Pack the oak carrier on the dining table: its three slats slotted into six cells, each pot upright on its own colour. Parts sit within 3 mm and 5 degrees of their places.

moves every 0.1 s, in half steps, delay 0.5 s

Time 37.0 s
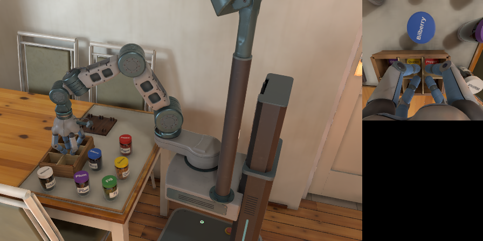C533 R395710517499600500421500439024t500479658i521500657m500522657r479500658e461614524

R565476493499500499500t500495500
R576484493
R573492493
R562500493
R547508495500500497500
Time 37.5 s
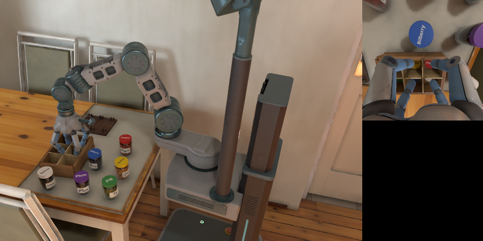C533 R399706516499600500421499439066t500457657i542500657m500542658r458500658e464613525

R531512496
R516510498
hold
hold
R500500500
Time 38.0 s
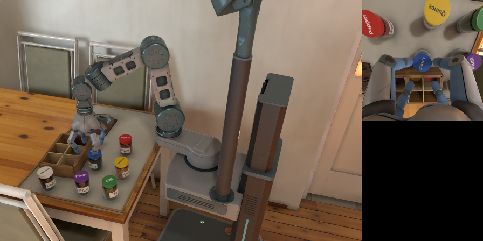C533 R417704514499600500421499439072t500454657i545500657m500545657r454500658e480607527

hold
R501512501t500512500i488500500m500488500r512500500
R500534503
R500540503t500512500i488500500m500488500r512500500
R500528500t500503499i495500499m500495499r505500499
R500514500t500511495i483500493m500482493r517500493
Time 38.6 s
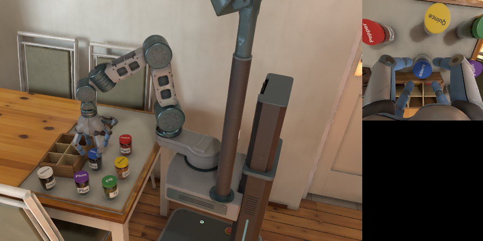C533 R420705514500600500421500439072t500454657i545500657m500546657r454500658e482607528

Rt500521490i468500484m500468484r531500484
Rt500526487i461500478m500460477r539500478
Rt500525488m500461478
hold
R500494500
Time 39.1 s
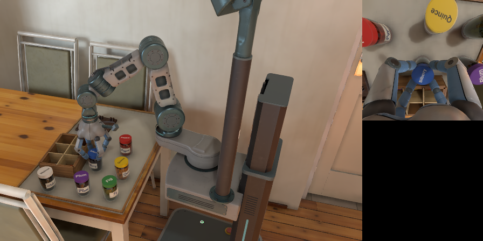C533 R420712514500600500421500439050t500466657i535500657m500535658r466500657e479607527

R500476500
R497450500
R492426503
R470420508
R444426518
R421444525
R409464529
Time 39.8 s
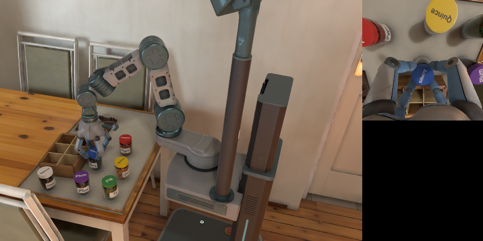C533 R420711514500600500421500439046t500468656i533500656m500533657r467500656e480607527

R405482531
R403494529
R410504528
R423512523
R444518518
